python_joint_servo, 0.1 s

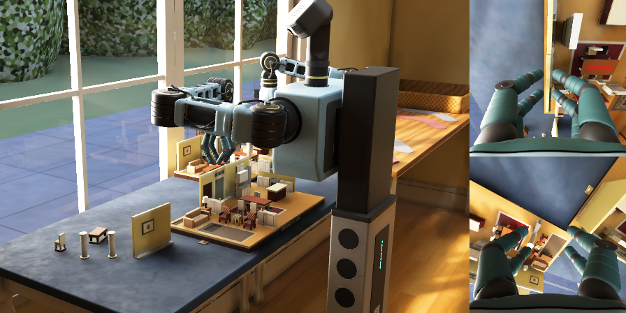R joints 84 81 -69 115 -84 104 94, 401 -361 200, 0 0 -100, -50 86 0, 57, tips 19 -36 131, 19 37 131, -19 36 131, -19 -36 131. L joints 94 13 -89 100 -86 91 -92, 391 -32 148, 1 1 -100, -100 -2 -1, 12, tips 19 14 131, 19 -14 131, -19 -14 131, -19 14 131. Torso joints 649. Base. Camera -652 1514 671, 52 -81 -27, -84 -54 1
right.servo_j([1.466, 1.418, -1.205, 2.008, -1.474, 1.808, 1.642])
right.gripper.move(0.057)
right.move_thumb(0.019, -0.036, 0.131)
right.move_index(0.019, 0.037, 0.131)
right.move_middle(-0.019, 0.036, 0.131)
right.move_ring(-0.019, -0.036, 0.131)
left.servo_j([1.643, 0.226, -1.560, 1.744, -1.507, 1.592, -1.604])
left.gripper.move(0.012)
left.move_thumb(0.019, 0.014, 0.131)
left.move_index(0.019, -0.014, 0.131)
left.move_middle(-0.019, -0.014, 0.131)
left.move_ring(-0.019, 0.014, 0.131)
torso.move(0.649)
base.move(0.000, 0.000, 0.000)

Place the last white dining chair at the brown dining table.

right.servo_j([1.467, 1.415, -1.205, 2.010, -1.474, 1.810, 1.648])
right.move_index(0.019, 0.036, 0.131)
right.move_middle(-0.019, 0.037, 0.131)
left.servo_j([1.642, 0.231, -1.560, 1.749, -1.507, 1.591, -1.605])
base.move(0.000, 0.003, 0.000)
